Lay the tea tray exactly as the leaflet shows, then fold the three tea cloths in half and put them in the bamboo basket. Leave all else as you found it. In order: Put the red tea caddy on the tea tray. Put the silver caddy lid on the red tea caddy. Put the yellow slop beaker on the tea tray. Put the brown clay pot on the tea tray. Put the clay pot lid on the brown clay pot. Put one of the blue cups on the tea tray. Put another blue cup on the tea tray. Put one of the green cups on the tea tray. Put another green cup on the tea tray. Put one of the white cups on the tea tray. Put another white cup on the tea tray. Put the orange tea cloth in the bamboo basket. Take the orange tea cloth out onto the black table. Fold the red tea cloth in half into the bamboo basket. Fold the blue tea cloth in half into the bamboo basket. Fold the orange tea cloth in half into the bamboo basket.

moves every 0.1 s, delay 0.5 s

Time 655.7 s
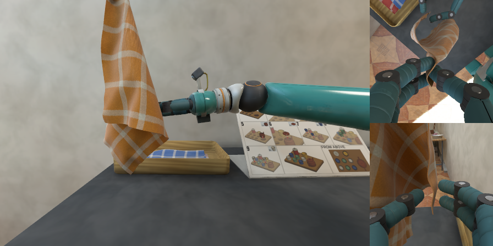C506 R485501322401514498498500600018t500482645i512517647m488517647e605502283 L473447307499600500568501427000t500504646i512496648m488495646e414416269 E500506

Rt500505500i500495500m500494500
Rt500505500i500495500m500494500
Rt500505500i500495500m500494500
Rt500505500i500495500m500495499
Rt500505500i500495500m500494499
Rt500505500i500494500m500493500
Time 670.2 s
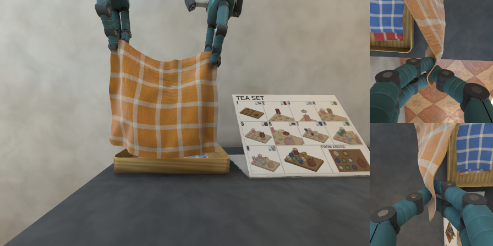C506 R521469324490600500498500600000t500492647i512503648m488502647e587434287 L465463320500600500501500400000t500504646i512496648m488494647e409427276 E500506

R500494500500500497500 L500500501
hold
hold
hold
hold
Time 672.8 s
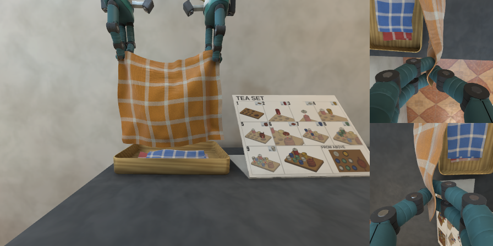C506 R524465333500600500498500600000t500492647i512503648m488502647e578431288 L463464331500600500501500400000t500504646i512496648m488494647e414430280 E500506

L500500502
hold
R501500500
hold
hold
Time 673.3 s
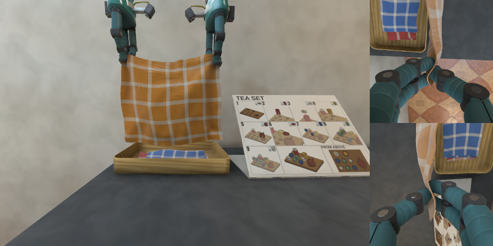C506 R524466337500600500498500600000t500492647i512503648m488502647e576432289 L463464335500600500501500400000t500504646i512496648m488494647e416430281 E500506

hold
hold
hold
hold
hold
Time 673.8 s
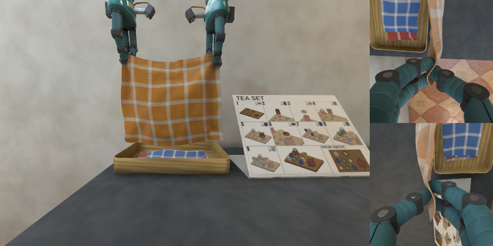C506 R525466337500600500498500600000t500492647i512503648m488502647e576432289 L463464335500600500501500400000t500504646i512496648m488494647e416430281 E500506

hold
hold
R500501502 L500501502
R500502503 L500502504
R500502504500501500500 L500503505
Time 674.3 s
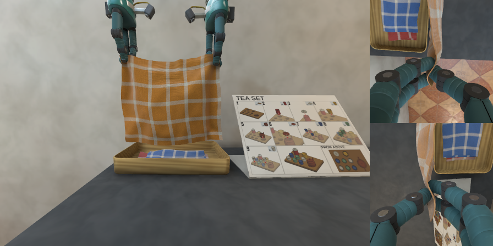C506 R525466337500600500498500600000t500492647i512503648m488502647e576432289 L463464335500600500501500400000t500504646i512496648m488494647e416430281 E500506

R500502505 L500502505
R500503506 L500502506
R500504507 L500503506
R500504508 L500504507
R500504508 L499504509
R500504509 L499505509
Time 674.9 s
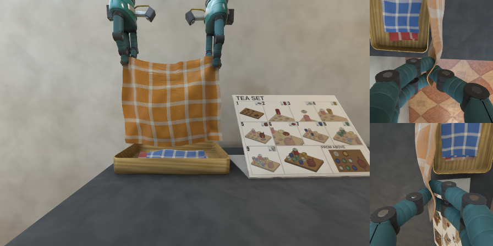C506 R525467339500600500499500600000t500492647i512503648m488502647e575433290 L463465337500600500501500400000t500504646i512496648m488494647e417431282 E500506

R500505510 L500505509
R500506510 L500505510500500501500
R500506510 L500505510
R500506510 L500506510
R500507510 L500507510
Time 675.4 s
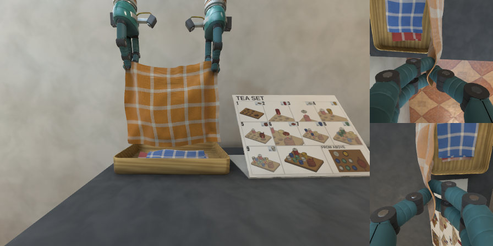C506 R525469343500600500499500600000t500492647i512503648m488502647e573435291 L463467341500600500501500400000t500504646i512496648m488494647e419432284 E500506

R500509509 L499509508
R500511506 L500511506
R500513504e501502501 L500513505
R500514504e502504501 L500514504e500503503
R500514504e503507502 L500515503
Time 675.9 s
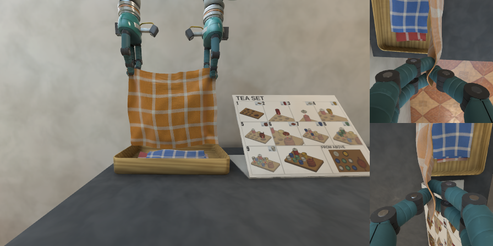C506 R525473349500600500499500600000t500492647i512503648m488502647e568437293 L462471347500600500501500400000t500504646i512496648m488494647e424434287 E500506

R500515503e504507502 L500514504
R500515504 L500516504
R500515504 L500516504
R500516504 L500516504
R500515504 L500515505
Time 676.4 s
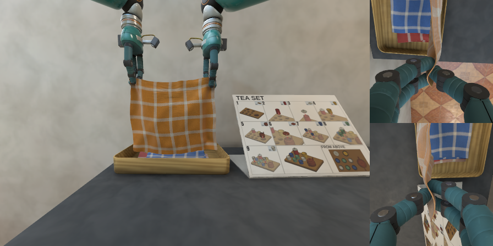C506 R525479351500600500499500600000t500492647i512503648m488502647e569440294 L462478350499600500501500400000t500504646i512496648m488494647e423437288 E500506

R500513507501500500500 L500512507501500500500
R500510510503500501500 L500510510502500500500
R500507513504500501500 L500508513504500500500
R500506515505500500500 L500506515505500500500
R500505515505500500500 L500504515505500500500
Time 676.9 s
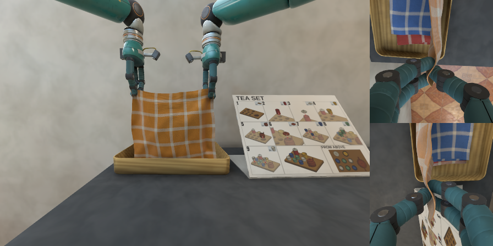C506 R525488353500600500499500600000t500492647i512503648m488502647e569444296 L462486352500600500501500400000t500504646i512496648m488494647e423441289 E500506

R500506515505500500500 L500506514505500500500
R500508514505500500500 L500508514506500500500
R500510512505500500500 L499511512505500500500
R500511511505500500500 L499512511505500500500
R500512511505500500500 L500512511505500500500
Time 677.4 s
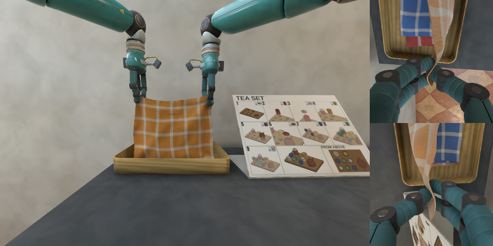C506 R525492361499600507499493600000t500492647i512503648m488502647e568447297 L462491359499600507501507400000t500504646i512496648m488494647e425443291 E500506

R500512511505500500500 L500512511505500500500
R500512510505500500500 L500512510505501500500
R500512510505500500500 L500511510504500500500
R500512510504500500500e500502500 L500511510504500500500
R500511510504500500500e498501501 L500512510505500500500
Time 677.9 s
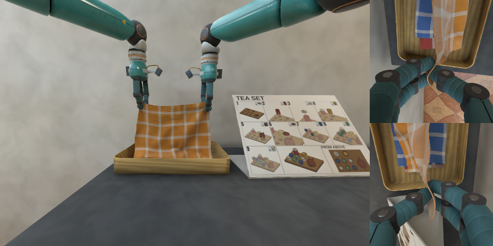C506 R525498368499599517499483599000t500492647i512503648m488502647e567450298 L462496366499599517501517401000t500504646i512496648m488494647e424446292 E500506

R500510510504500500500e500506501 L499511510505500500500
R500511509504500500500 L500510509504500500500
R500511509504500500500 L500511509504500500500
R500510509504500500500 L500510509504500500500
R499510508504500500500 L500510508504500500500
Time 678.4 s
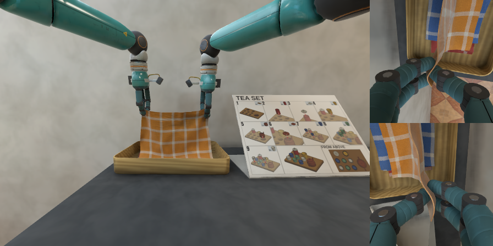C506 R525504374499597525499475597000t500492647i512503648m488502647e567453298 L462503372499597525501525403000t500504646i512496647m488494647e424450293 E500506

R499509508504500500500 L500509508503500500500
R500509507504500500500 L500509507503500500500
R501509507503501500500 L500509507503500500500
R500508507503500500500 L500509507503500500500
R499507507503500500500 L500508507503500500500
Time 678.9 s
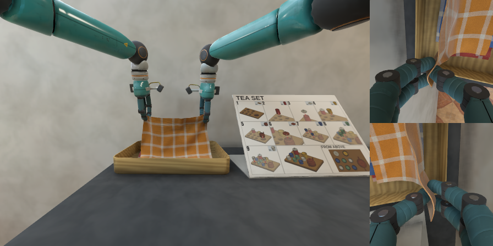C506 R524510379500595532499468595000t500492647i512503648m488502647e567456299 L462508377499595532501532405000t500504646i512497647m488494647e424453294 E500506

R500506506503500500500 L500507506503500500500
R501506505502500500500 L500506505503500500500
R501506505502500500500 L500506504502500500500
R500505505502500500500 L500505504502500500500
R499504504502500500500 L500504505502500500500
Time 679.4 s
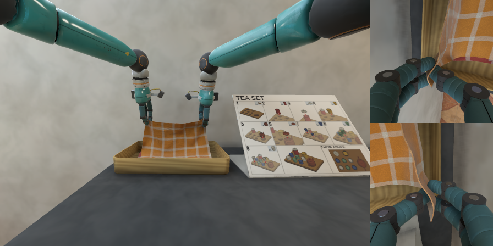C506 R524515383500593538499462593000t500492647i512503648m488502647e567459300 L462513381499593537501537407000t500504646i512497647m488494647e424456295 E500506

R499504503 L500503504
R500504502501500500500 L500503503501500500500
hold
hold
hold
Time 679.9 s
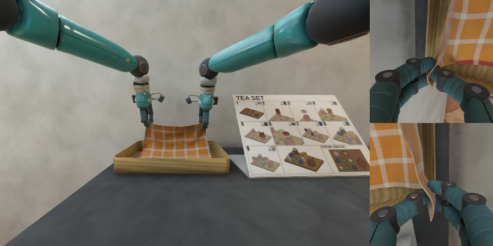C506 R524518386500591541499459591000t500492647i512503648m488502647e566461300 L462516384499591541501541409000t500504646i512497647m488494647e425458295 E500506

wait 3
R500501500 L500501499
R500502500 L500502499
R500503499 L500503499
R500504499 L500504499
R500504499499500500500 L500504499499500499500
R500505499 L500504498
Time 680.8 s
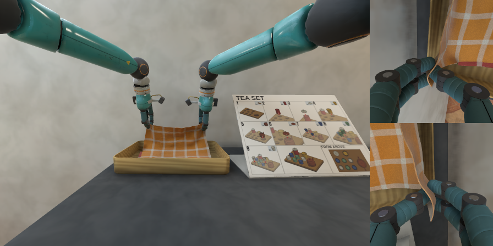C506 R524519386500591542499458591000t500492647i512503648m488502647e566462300 L462517385499591542501542409000t500504646i512497647m488494647e425459295 E500506

R500505498499500500500 L500504498499500500500
R501505498498500500500 L500505497498500500500
R501504497498500500500 L500504496498500500500
R499503496498500500500 L500504496498500500500
R500503496498500500500 L500503496498500500500
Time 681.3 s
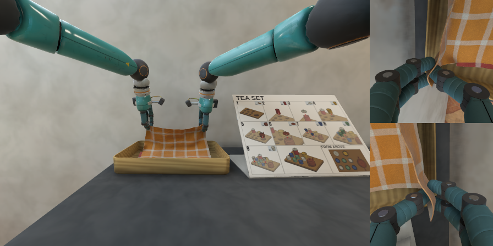C506 R524520386500591541499459591000t500492647i512503648m488502647e566463300 L462519384500591541501541409000t500504646i512497647m488494647e424459295 E500506

R500503496497500500500 L500503496498500500500
R500503496497500500500 L500503496497500500500
R500503496498500500500 L500503496497500500500e502498500
R500503496498500500500 L501503496498501500500
R500503496498500500500 L501503496498501500500
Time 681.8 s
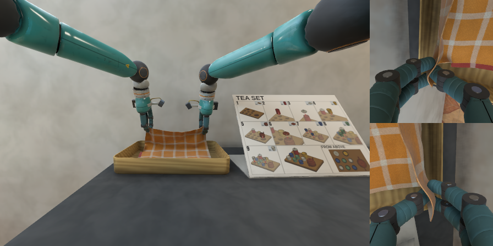C506 R525523384500592538499462592000t500492647i512503648m488502647e566464300 L462521382500592538502538408000t500504646i512497647m488494647e424460295 E500506

R500503496498500500500 L500504495497500500500
R500504497497500500500 L500504496
R500504497 L500503496498500500500
R500504496498500500500 L499503496497500500500
R501503496497500500500 L500503496
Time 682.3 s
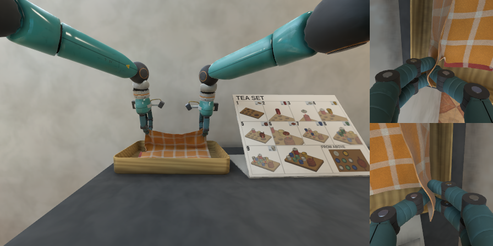C506 R525524382500594534499466594000t500492647i512503648m488502647e566465300 L462523380500594534501534406000t500504646i512497647m488494647e424460295 E500506

R500503496497500500500 L500504496498500500500
R500503496498500500500 L500504496497500500500
R500504496498500500500e499498500 L500503496497500500500
R500504496498500500500 L500503495498500500500
R500503496498500500500 L500504495498500500500
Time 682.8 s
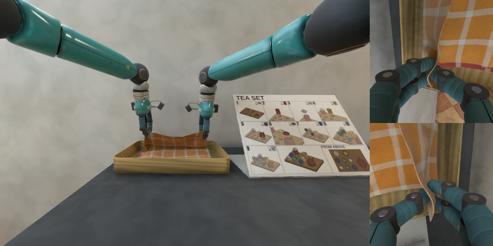C506 R525526380500595530499470595000t500492647i512503648m488502647e566466300 L462525377500596529501529404000t500504646i512497647m488494647e424461296 E500506

R500504496497500500500 L500504496497500500500
R500503497497500500500 L500503496497500500500
R500503496498500500500 L500504496498500500500
R500503496498500500500 L500504496498500500500
R500503496497500500500 L500503496498500500500
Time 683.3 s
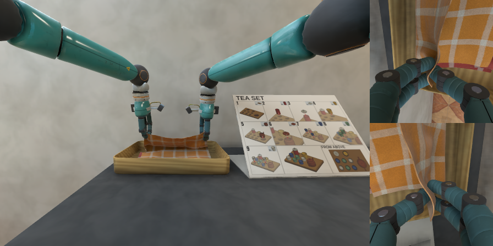C506 R525528377500597526499474597000t500492647i512503648m488502647e566466300 L462527375500597525501525403000t500504646i512497647m488494647e424461296 E500506

R499503496 L500503496498500500500
R500503496498500500500 L500504496497500500500
R501503496498500500500 L500503496497500500500
R500504496497500500500 L500503496498500500500
R500503497 L500503496498500500500
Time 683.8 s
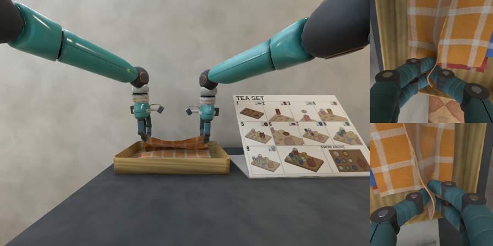C506 R525530375500598521499479598000t500492647i512503648m488502647e565467300 L462529372500598521501521402000t500504646i512497647m488494647e425462296 E500506

R499503497498500500500 L500504496498500500500
R500503497498500500500 L500504496498500500500
R500504496 L500504496
R501504496498500500500 L500504496499500500500
R501504496 L500504496498500500500
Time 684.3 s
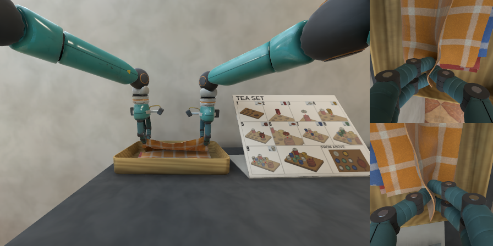C506 R525532373500599516499484599000t500492647i512503648m488502647e565468300 L462531370500599516501516401000t500504646i512497647m488494647e425463296 E500506

R500504497498500500500 L500504496498500500500
R500504497 L500504496498500500500
R500504497499500500500 L500504496
R500503497498500500500 L500504496499500500500
R500503496 L500504496498500500500
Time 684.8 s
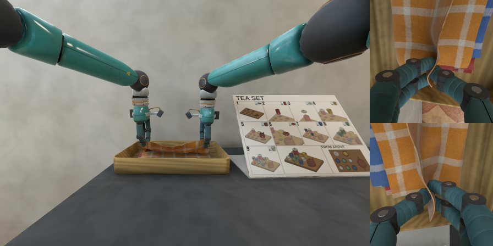C506 R525534371500599513499487599000t500492647i512503648m488502647e565469300 L462533368500599513501513401000t500504646i512496647m488494647e424464296 E500506

R500503496499500500500 L500504496
R501504497498500500500 L500504496498500500500
R500504497 L500503496
R499504496498500500500 L500504496498500500500
R500503496 L500504497
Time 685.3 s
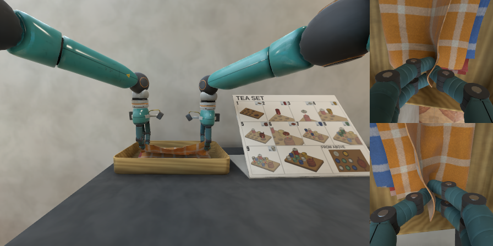C506 R525536369500599510499490599000t500492647i512503648m488502647e565470301 L462535365500599510501510401000t500504646i512496647m488494647e424465296 E500506

R500504497499500500500 L501504496498500500500
R501503497498500500500 L500504496
R500503496 L500504496499501500500
R499504497499500500500 L499504496498500500500
R500504497498500500500 L500504496498500500500
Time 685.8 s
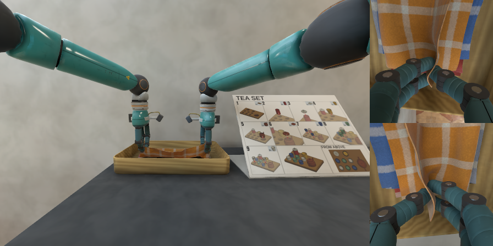C506 R525538367500600507499493600000t500492647i512503648m488502647e565471301 L462537363500600507502507400000t500504646i512496647m488494647e424466296 E500506

R500504497 L501504497
R500503497499500500500 L500504497499500500500
R500503496498500500500 L499504496498500500500
R500503497 L500503496498500500500
R500503497 L501503497
